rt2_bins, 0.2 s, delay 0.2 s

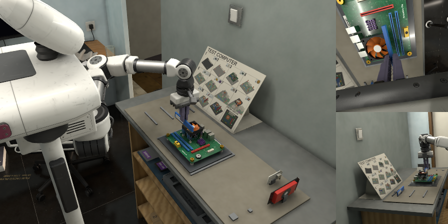R 641 62 144, 0 1 -100, -100 -2 0, 6. Base. Camera 84 -765 827, 42 72 -55, 86 -50 0

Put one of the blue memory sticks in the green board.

0 127 127 111 128 128 128 254 128 128 128
